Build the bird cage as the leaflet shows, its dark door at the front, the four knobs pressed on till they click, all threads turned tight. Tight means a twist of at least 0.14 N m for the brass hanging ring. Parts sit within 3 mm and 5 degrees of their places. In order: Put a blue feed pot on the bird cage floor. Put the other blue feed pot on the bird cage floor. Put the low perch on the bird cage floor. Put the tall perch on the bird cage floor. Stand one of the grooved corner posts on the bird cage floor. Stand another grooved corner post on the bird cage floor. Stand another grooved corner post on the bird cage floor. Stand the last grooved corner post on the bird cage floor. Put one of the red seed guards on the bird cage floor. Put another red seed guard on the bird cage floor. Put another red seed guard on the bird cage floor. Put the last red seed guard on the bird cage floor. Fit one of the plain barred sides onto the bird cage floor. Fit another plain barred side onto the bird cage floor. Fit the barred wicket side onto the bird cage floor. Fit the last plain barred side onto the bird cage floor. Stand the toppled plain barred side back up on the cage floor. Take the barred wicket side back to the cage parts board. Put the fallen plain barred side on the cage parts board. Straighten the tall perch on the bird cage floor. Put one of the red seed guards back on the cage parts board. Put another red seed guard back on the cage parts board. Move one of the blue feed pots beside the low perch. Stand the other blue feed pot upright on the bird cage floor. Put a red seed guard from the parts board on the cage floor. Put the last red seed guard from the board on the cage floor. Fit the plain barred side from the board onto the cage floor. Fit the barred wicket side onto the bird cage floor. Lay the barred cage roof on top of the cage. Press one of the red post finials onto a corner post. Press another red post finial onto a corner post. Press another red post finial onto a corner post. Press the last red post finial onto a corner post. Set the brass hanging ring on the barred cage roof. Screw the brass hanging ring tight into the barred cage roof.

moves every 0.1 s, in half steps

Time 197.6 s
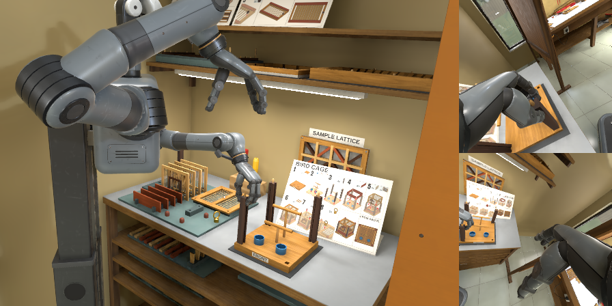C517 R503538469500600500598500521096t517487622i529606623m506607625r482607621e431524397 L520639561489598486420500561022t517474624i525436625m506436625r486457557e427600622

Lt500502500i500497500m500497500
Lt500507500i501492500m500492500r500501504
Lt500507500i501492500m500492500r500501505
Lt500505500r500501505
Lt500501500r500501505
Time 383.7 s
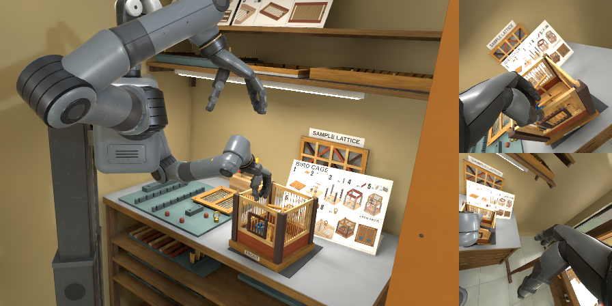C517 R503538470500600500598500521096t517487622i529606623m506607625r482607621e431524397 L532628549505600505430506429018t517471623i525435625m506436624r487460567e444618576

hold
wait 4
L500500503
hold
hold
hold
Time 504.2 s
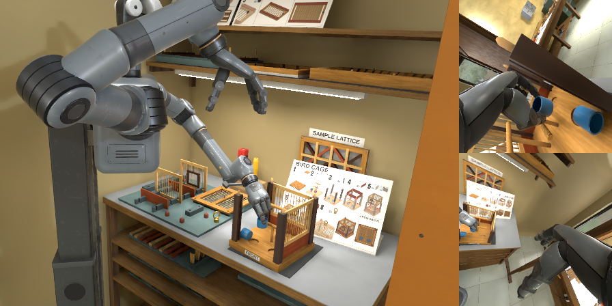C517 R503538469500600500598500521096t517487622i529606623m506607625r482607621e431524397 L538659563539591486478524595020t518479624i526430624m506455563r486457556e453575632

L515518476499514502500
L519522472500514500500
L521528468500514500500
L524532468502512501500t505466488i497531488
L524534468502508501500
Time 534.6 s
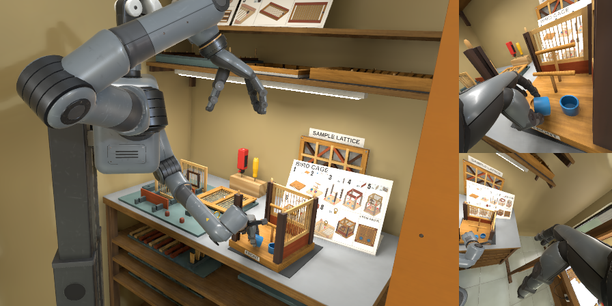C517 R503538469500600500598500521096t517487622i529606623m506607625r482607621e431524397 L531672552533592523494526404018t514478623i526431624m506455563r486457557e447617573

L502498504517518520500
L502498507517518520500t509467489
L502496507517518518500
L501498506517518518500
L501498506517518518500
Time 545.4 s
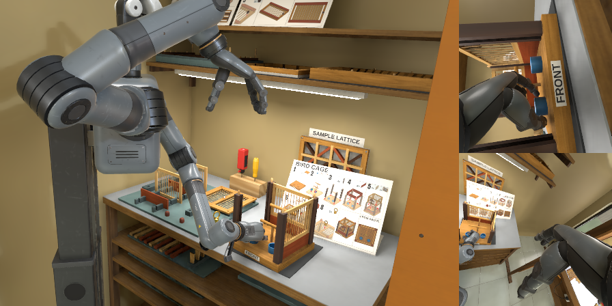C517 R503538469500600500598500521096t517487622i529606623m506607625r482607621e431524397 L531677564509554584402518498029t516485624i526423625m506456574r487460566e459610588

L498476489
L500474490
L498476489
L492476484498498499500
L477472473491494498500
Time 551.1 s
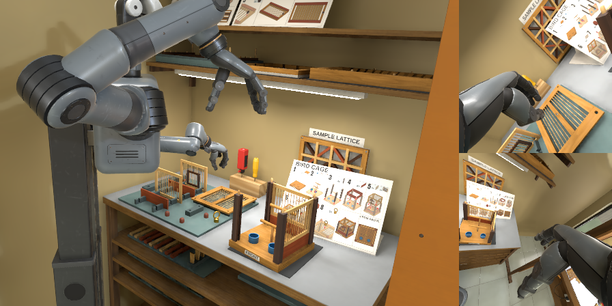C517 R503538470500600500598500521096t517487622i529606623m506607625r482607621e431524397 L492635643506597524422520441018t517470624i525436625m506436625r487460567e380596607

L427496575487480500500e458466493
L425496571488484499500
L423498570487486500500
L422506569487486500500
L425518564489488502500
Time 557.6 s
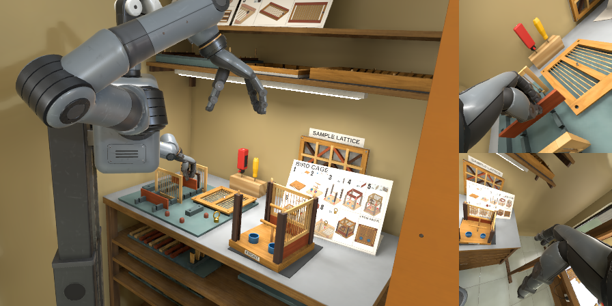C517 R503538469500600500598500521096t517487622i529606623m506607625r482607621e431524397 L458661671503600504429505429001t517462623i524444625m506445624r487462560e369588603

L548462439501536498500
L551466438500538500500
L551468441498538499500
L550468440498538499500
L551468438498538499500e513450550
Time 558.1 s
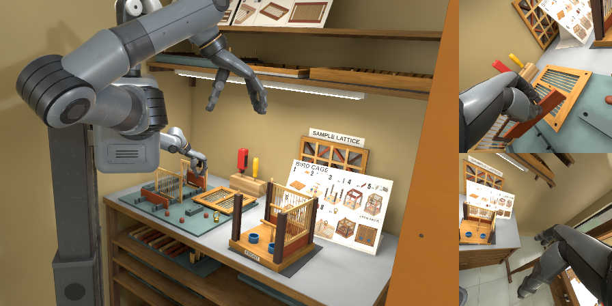C517 R503538469500600500598500521096t517487622i529606623m506607625r482607621e431524397 L472651654505600503409506458001t517462623i524444625m506445624r487462560e368576612

L553466439500536497500e520452550
L554464438501536498500
L556464435500538500500
L557464433498538499500
L559462434498538499500
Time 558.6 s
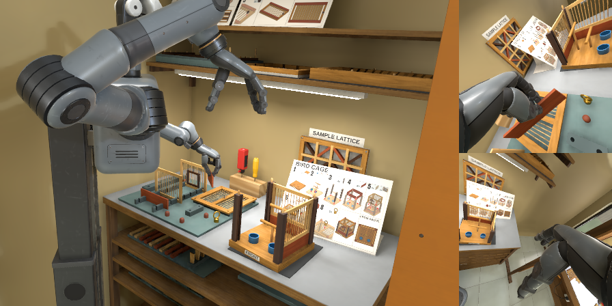C517 R503538469500600500598500521096t517487622i529606623m506607625r482607621e431524397 L487642636507600501401507493001t517462623i524444625m506445624r487462560e376564626

L559460434498536499500
L558460431500536500500
L558462429500538500500
L562460427500538500500
L560460425500536500500
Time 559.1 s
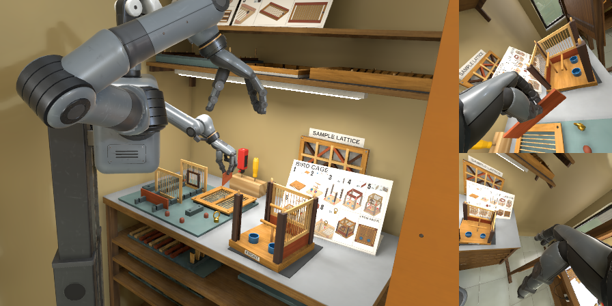C517 R503538470500600500598500521096t517487622i529606623m506607625r482607621e431524397 L504631617507600498404507528001t517462623i524444625m506445624r487462560e396551638

L556460427499536502500
L551458428499534502500e567496517
L549456427500534500500
L546456417500536500500
L543456412500538500500
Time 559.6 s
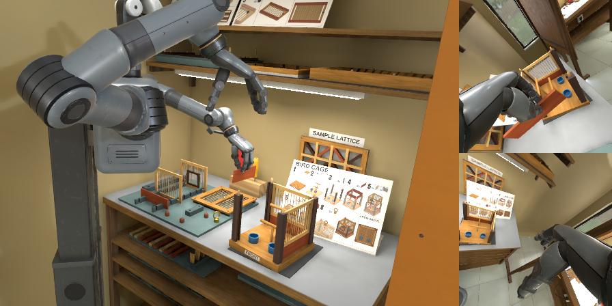C517 R503538469500600500598500521096t517487622i529606623m506607625r482607621e431524397 L518620596505600497419505558001t517462623i524444625m506445624r487462560e415553643

L538464416500536500500
L534476423500532500500
L522498447500522500500
L509518474
L502520494500502500500
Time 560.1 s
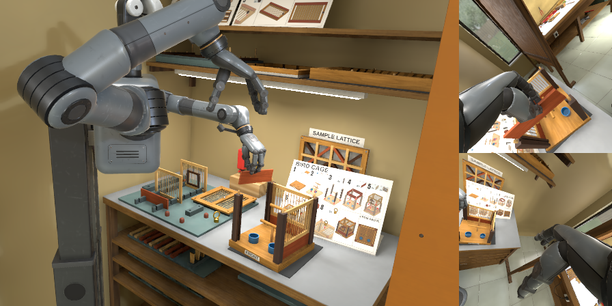C517 R504538469500600500598500521096t517487622i529606623m506607625r482607621e431524397 L525617579503600497435504576001t517462623i524444625m506445624r487462560e430566641

hold
hold
hold
hold
hold
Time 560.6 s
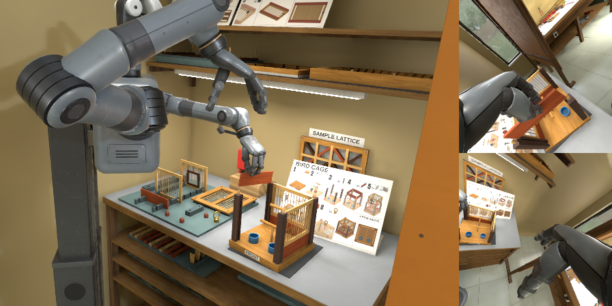C517 R503538469500600500598500521096t517487622i529606623m506607625r482607621e431524397 L525618579503600497435505576001t517462623i524444625m506445624r487462560e430567641

L498502499502498497500
L498504499505496494500
L497506498505498494500
L500504497505498494500
L500506497506496495500
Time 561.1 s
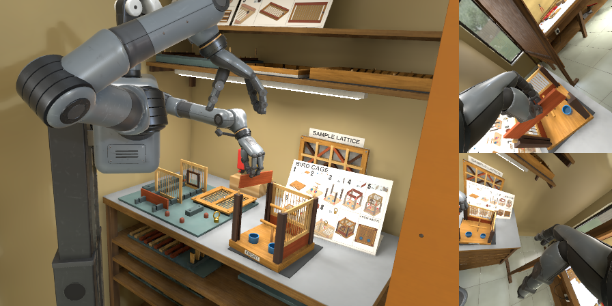C517 R503538470500600500598500521096t517487622i529606623m506607625r482607621e431524397 L525619579508600500434505575001t517462623i524444625m506445624r487462560e429567641

L498506496506496495500
L498506496505498494500
L500506497505498494500
L500504497505496494500
L500502497505498494500
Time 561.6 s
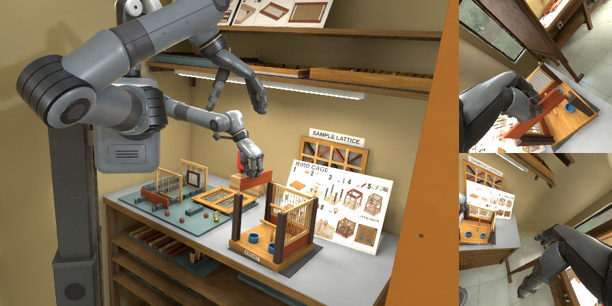C517 R503538469500600500598500521096t517487622i529606623m506607625r482607621e431524397 L525621578513599506432505573001t517462623i524444625m506445624r487462560e427569640

L498502499
hold
hold
hold
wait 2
L500504500500498500500
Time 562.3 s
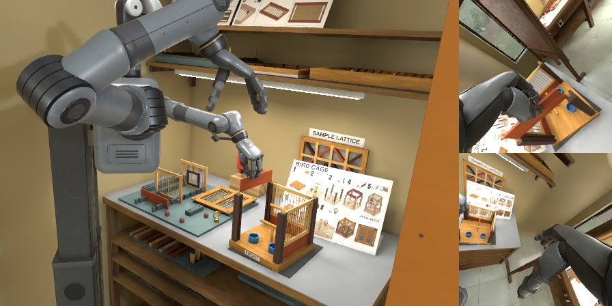C517 R503538469500600500598500521096t517487622i529606623m506607625r482607621e431524397 L525621578515599507432505573001t517462623i524444625m506445624r487462560e427570640

L502510501
L502512501
L500512500
L498512499
L498512499
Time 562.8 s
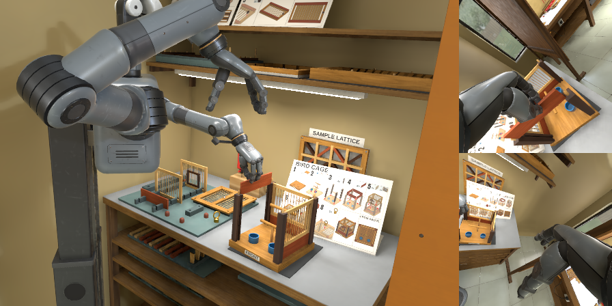C517 R503538469500600500598500521096t517487622i529606623m506607625r482607621e431524397 L525625578514599507431505573001t517462623i524444625m506445624r487462560e427571640

L500508500
hold
hold
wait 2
L500522500
L500548500
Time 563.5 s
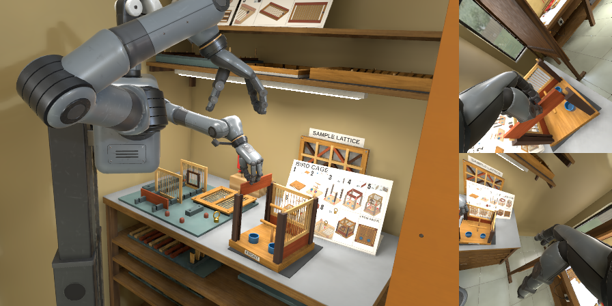C517 R503538469500600500598500521096t517487622i529606623m506607625r482607621e431524397 L525627578514599507431505573001t517462623i524444625m506445624r487462560e427573639

L500570500501500498500
L500584500
L498592499
L498594499
L500592500
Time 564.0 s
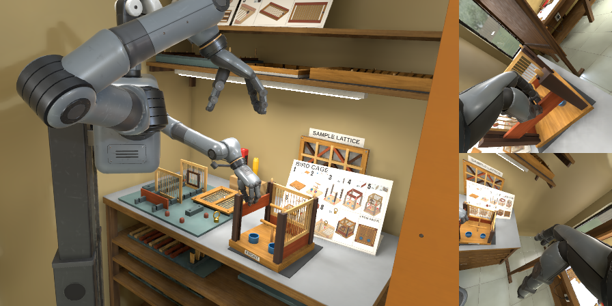C517 R503538470500600500598500521096t517487622i529606623m506607625r482607621e431524397 L525650578515599507432505573001t517462623i524444625m506445624r487462560e426585634

L500590500501498498500
L498576499
L497560500
L499544502
L500530500
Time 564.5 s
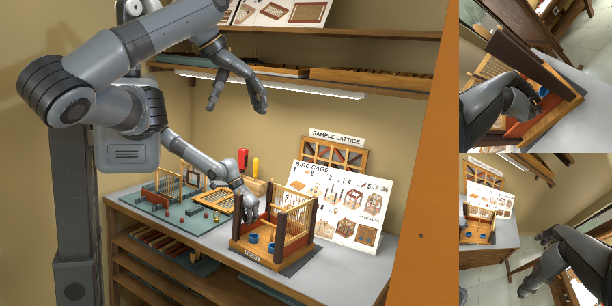C517 R503538469500600500598500521096t517487622i529606623m506607625r482607621e431524397 L525670578515599508431505572001t517462623i524444625m506445624r487462560e426593628

L500516500
L498506499500500500500
hold
L499506502
Lt504476490i499513495m500511495
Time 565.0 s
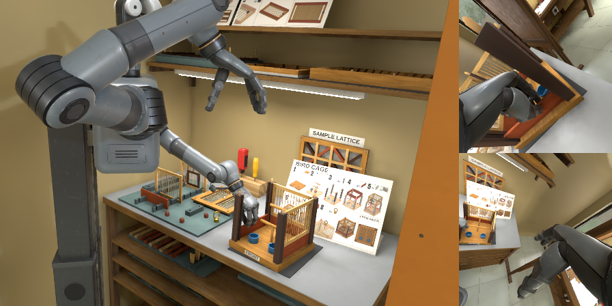C517 R503538469500600500598500521096t517487622i529606623m506607625r482607621e431524397 L525671578516598508431505573001t517462623i524445624m506445624r487462560e426594627

Lt501492497i500504498m500504498
Lt500501500i500499500m500499500
Lt500501500i500499500m500499500
Lt500501500i500498500m500498500
Lt500502500i500498500m500498500
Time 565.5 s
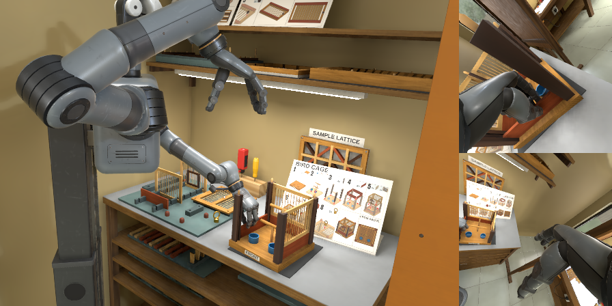C517 R503538469500600500598500521096t517487622i529606623m506607625r482607621e431524397 L525671578516598508431505572005t517464624i524442625m506443624r487462560e426594627

L500500500t500505500i501495500m500494500r500500501
Lt500506500i501494500m500494500r500499504
Lt500504500i500496500r500499504
Lr500498504
L500496500r500498504
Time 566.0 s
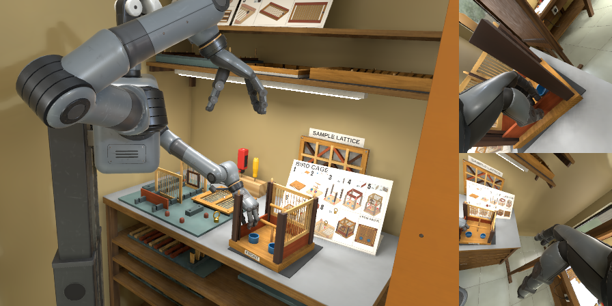C517 R503538469500600500598500521096t517487622i529606623m506607625r482607621e431524397 L525672578515598508431505572017t517470624i525437625m506436624r487461564e426594627

L500480500
L499460502
L492450514498504499500
L483452530497510500500
L466468549494518501500
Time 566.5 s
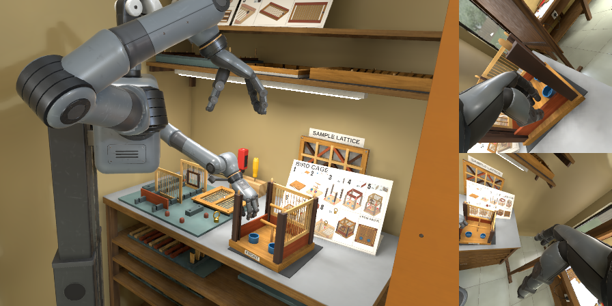C517 R503538469500600500598500521096t517487622i529606623m506607625r482607621e431524397 L523662581516598507434506575017t517470624i525437625m506436624r487460567e425586633

L451488563492524501500
L439498572493526502500e485408536
L429500569493530502500e473436520
L419500559495532504500
L413498553495534504500
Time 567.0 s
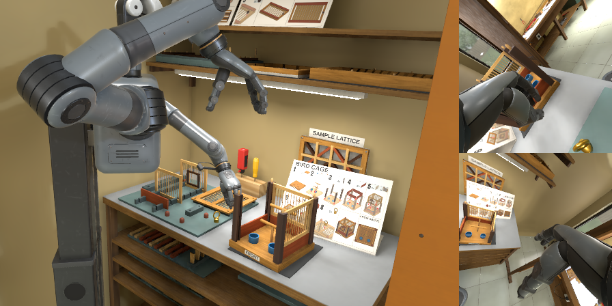C517 R503538470500600500598500521096t517487622i529606623m506607625r482607621e431524397 L505660598515599497455510589017t517470624i525437625m506436624r487460567e419564641

L410498550496534505500
L410496550496534505500
L409498549496536505500
L409500549498536506500
L410500550501536506500
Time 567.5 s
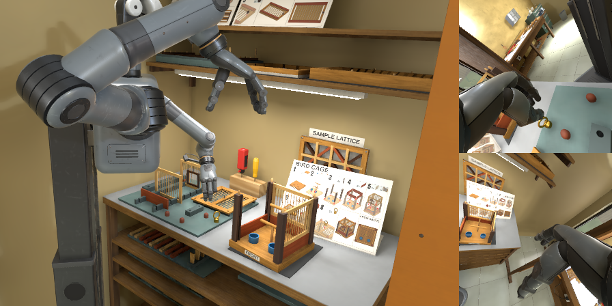C517 R503538470500600500598500521096t517487622i529606623m506607625r482607621e431524397 L480659612510599490485511598017t517470624i525437625m506436624r487460567e410555642

L409498552501536506500
L408498554501536506500
L408500554502536504500e500462500
L408500554504536505500e503462500
L411500553504536505500e497470498
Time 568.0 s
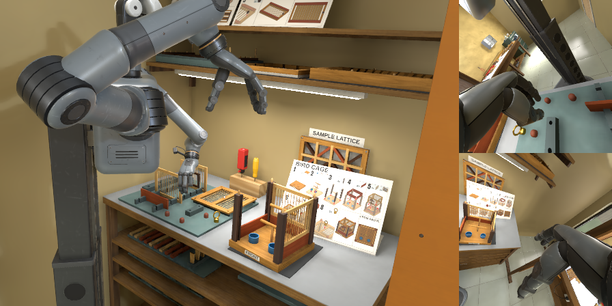C517 R503538469500600500598500521096t517487622i529606623m506607625r482607621e431524397 L455658626503599490518509598017t517470624i525437625m506436624r487460567e409545642

L409500555505536504500
L409502555505534504500
L409502552505534504500
L411506553505536504500
L419514549506532502500
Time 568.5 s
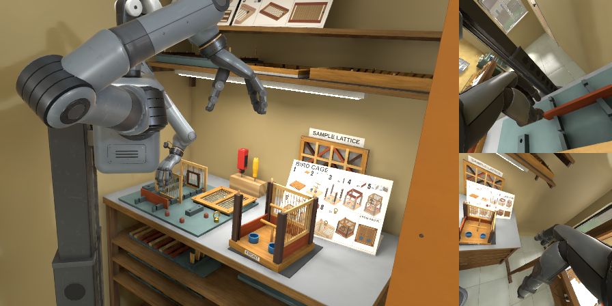C517 R503538469500600500598500521096t517487622i529606623m506607625r482607621e431524397 L430659641498600494550506587017t517470624i525437625m506436624r487460567e408537641

L431526543504528501500
L453534530504520501500
L478536513
L495526504
hold
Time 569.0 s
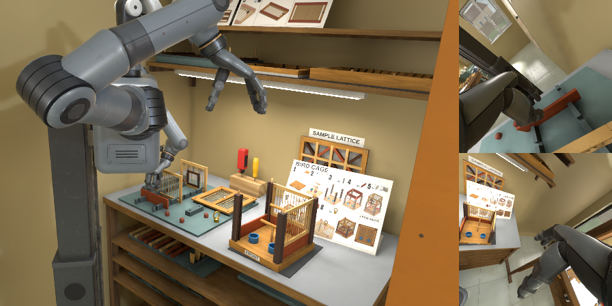C517 R503538470500600500598500521096t517487622i529606623m506607625r482607621e431524397 L420667648497600497561504579017t517470624i525437625m506436624r487460567e405543641

L501502498
L501500498500500500500
hold
hold
L502518501
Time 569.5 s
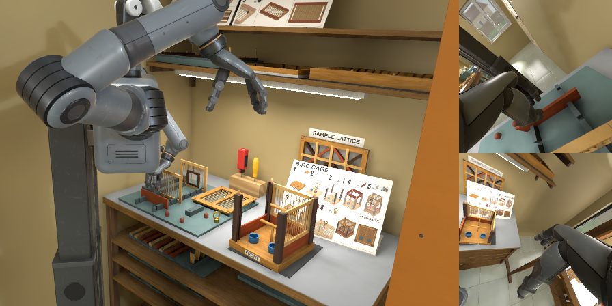C517 R503538469500600500598500521096t517487622i529606623m506607625r482607621e431524397 L420667648497600497561504579017t517470624i525437625m506436624r487460567e405543641

L503536502499500502500
L502538501
L500530500
L500518500
hold
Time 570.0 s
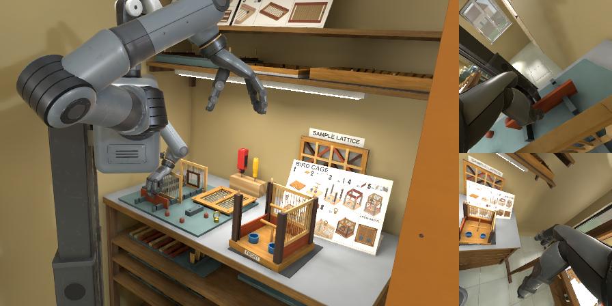C517 R503538470500600500598500521096t517487622i529606623m506607625r482607621e431524397 L420675648496600496561506579017t517470624i525437625m506436624r487460567e403553640

hold
hold
Lt500497500i500503500m500502500
Lt500495500i500505500m500505500
Lt500495500
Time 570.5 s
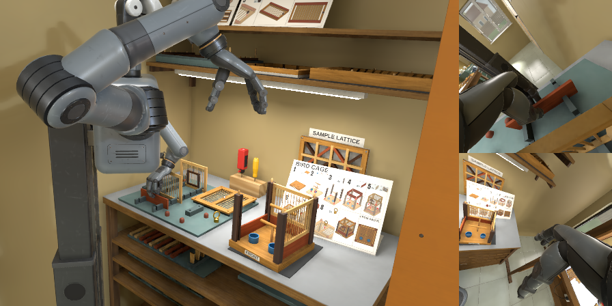C517 R503538470500600500598500521096t517487622i529606623m506607625r482607621e431524397 L420675648496600496561505579011t517467624i525440625m506439625r487460567e403553640

Lt500495500i500505500m500505500
Lt500496500i500505500m500505500
Lt500496500i499505500m500505500
Lt500495499i500503499m500502499
Lt502482493i499508496m500507496r500500498
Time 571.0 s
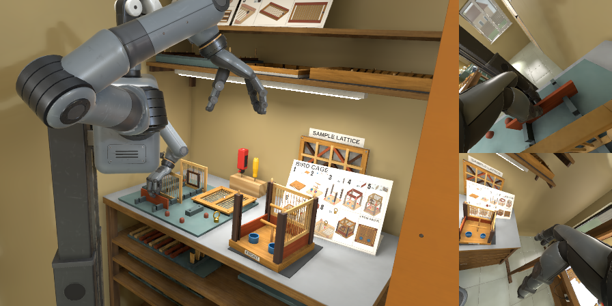C517 R503538469500600500598500521096t517487622i529606623m506607625r482607621e431524397 L420675648496600496561505579004t517464624i524444625m506443625r487460567e403553640

Lt504471486i499514493m500512492r500500497
Lt505469484i499516493m500514492
Lt505470485i499517493m500515492r500500497
Lr500500497
hold
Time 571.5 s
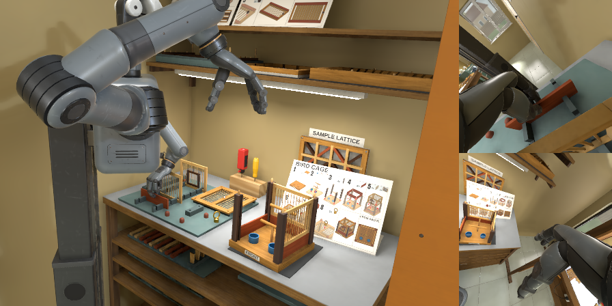C517 R503538469500600500598500521096t517487622i529606623m506607625r482607621e431524397 L420675648496600496561505579001t516461623i524444625m506444624r487460562e403553640

Lr500500497
hold
Lt506471485r500504500
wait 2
Li499518492
hold
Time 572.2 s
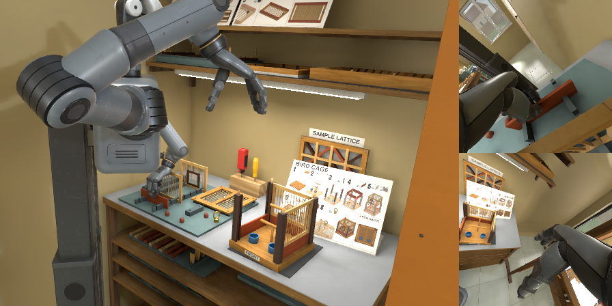C517 R503538469500600500598500521096t517487622i529606623m506607625r482607621e431524397 L420675648496600496562505579001t517461623i524444625m506444624r487464561e403553640

hold
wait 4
L501478498
L502458497
L514446491
L531442478
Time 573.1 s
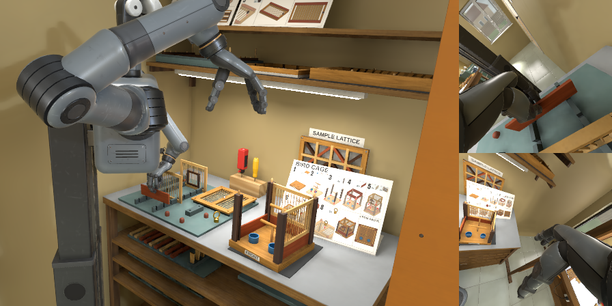C517 R503538470500600500598500521096t517487622i529606623m506607625r482607621e431524397 L421667647497600496561505579001t517461623i524444625m506444624r487464561e405545641

L551444461497500500500
L568448448
L579454444499498502500
L580460442
L581460441497498500500
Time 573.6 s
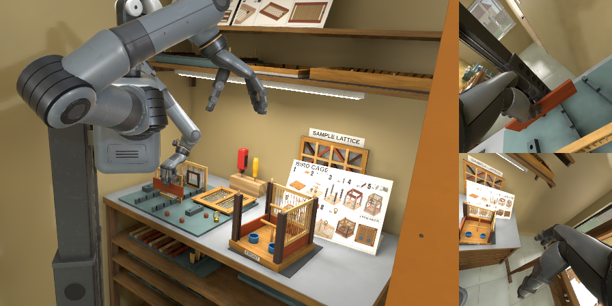C517 R503538469500600500598500521096t517487622i529606623m506607625r482607621e431524397 L440654633496600496561506579001t517461623i524444625m506444624r487464561e409537641

L580460440
L580458440
L579456441
L577456440499498502500
L577454440
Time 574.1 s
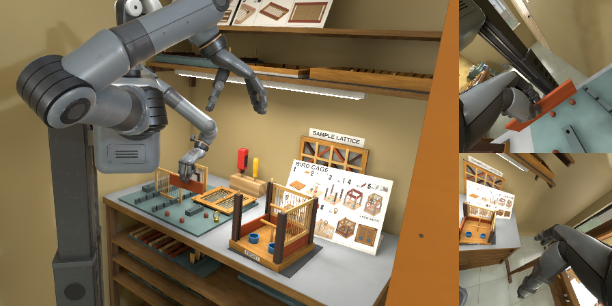C517 R503538469500600500598500521096t517487622i529606623m506607625r482607621e431524397 L462642617495600495560507580001t517461623i524444625m506444624r487464561e412544642

L576452442e529542504
L576452442
L574454438498498499500
L574454438
L574456438
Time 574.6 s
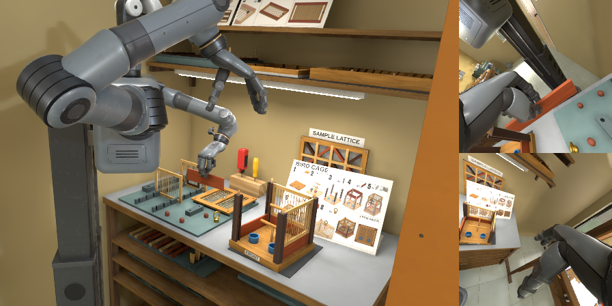C517 R503538470500600500598500521096t517487622i529606623m506607625r482607621e431524397 L483629600495600494559507580001t517461623i524444625m506444624r487464561e422558643

L575458436
L576460432
L574464430501502498500
L575466429501506498500
L572470426501508498500
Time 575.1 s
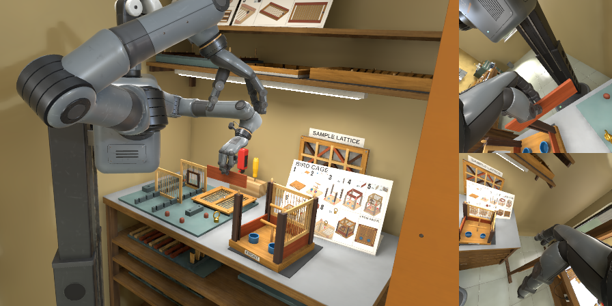C517 R503538470500600500598500521096t517487622i529606623m506607625r482607621e431524397 L504618581495600495561507579001t517461623i524444625m506444624r487464561e445571637

L572476424500508497500
L573480422500512497500
L573484422501514498500
L571490421501516498500
L564502423500518497500e583490432
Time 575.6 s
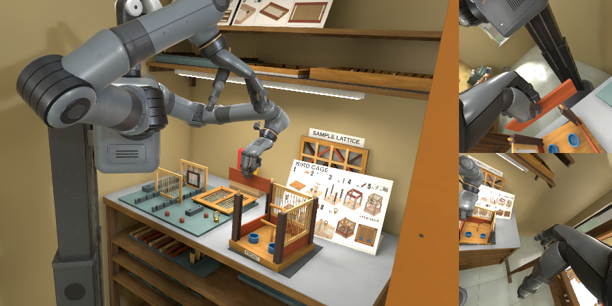C517 R503538470500600500598500521096t517487622i529606623m506607625r482607621e431524397 L524613560495600497570506571001t517461623i524444625m506444624r487464561e471575621

L554512433500516497500e570474442
L534522461501510496500e540484463
L515528484500504497500e514500481
R496498505 L503520500e501504496
hold
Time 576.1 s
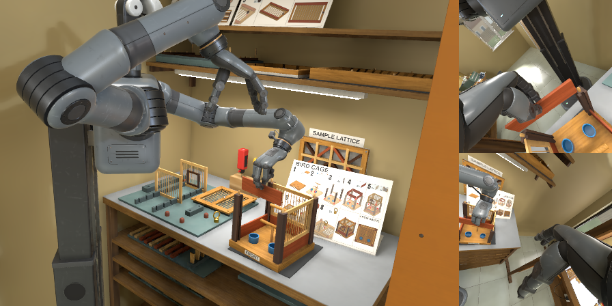C517 R503538469500600500598500521096t517487622i529606623m506607625r482607621e431524397 L532619550496600498576505565001t517461623i524444625m506444624r487464561e482572611

L498500503
R500500497 L498500499
hold
hold
R500500500
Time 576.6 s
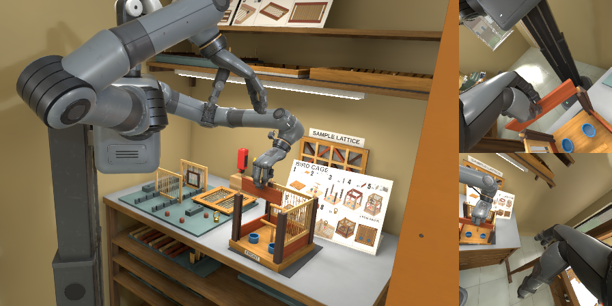C517 R503538469500600500598500521096t517487622i529606623m506607625r482607621e431524397 L532619550496600497576504565001t517461623i524444625m506444624r487464561e481572611

hold
hold
hold
L501504498500498503500
L501510498499494504500
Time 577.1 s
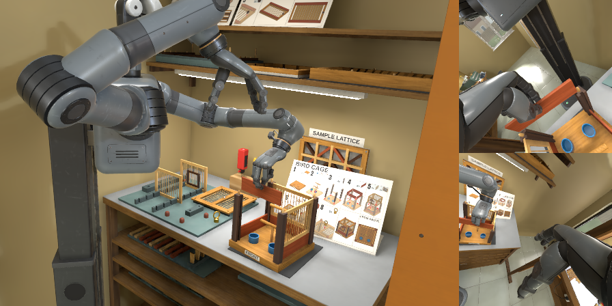C517 R503538469500600500598500521096t517487622i529606623m506607625r482607621e431524397 L532619550496600497575505565001t517461623i524444625m506444624r487464561e481572611

L503512500499492504500
L503510500500494503500
hold
L500502500500498500500
hold
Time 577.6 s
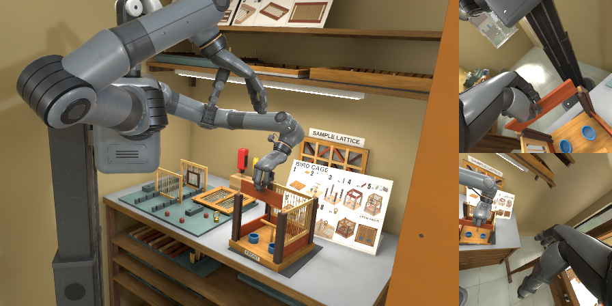C517 R503538469500600500598500521096t517487622i529606623m506607625r482607621e431524397 L533621550493600497572507569001t517461623i524444625m506444624r487464561e481573610

hold
hold
L497504500
L497512500
L497514500
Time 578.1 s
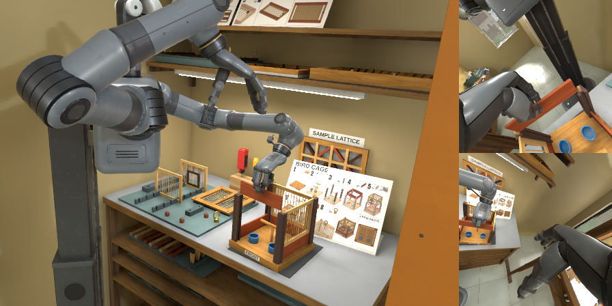C517 R503538469500600500598500521096t517487622i529606623m506607625r482607621e431524397 L532623550493600497572507569001t517461623i524444625m506444624r487464561e481574611

L500512500
L500512500
L500514500
hold
hold
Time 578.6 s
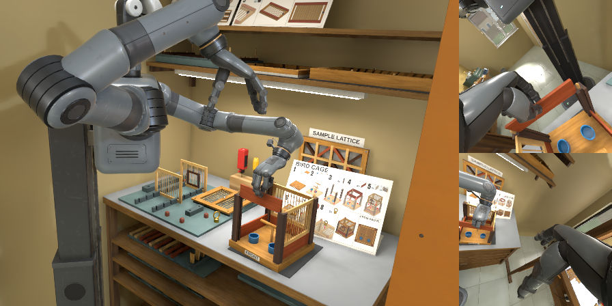C517 R503538469500600500598500521096t517487622i529606623m506607625r482607621e431524397 L532626550493600497572507569001t517461623i524444625m506444624r487464561e481575610

hold
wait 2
L500524500
L500550500
L500570500
L500582500
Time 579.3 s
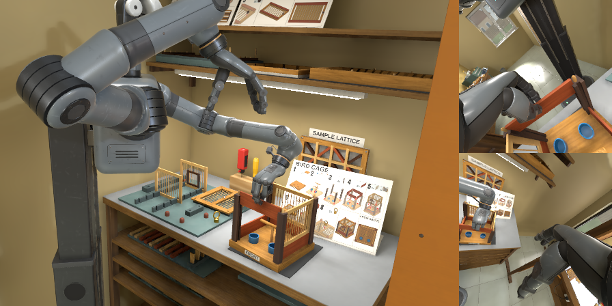C517 R503538469500600500598500521096t517487622i529606623m506607625r482607621e431524397 L532635550493600497572507569001t517461623i524444625m506444624r487464561e480579608

L497592500
L500592500e500524473
L500592500e504522468
L500588500
L498574499
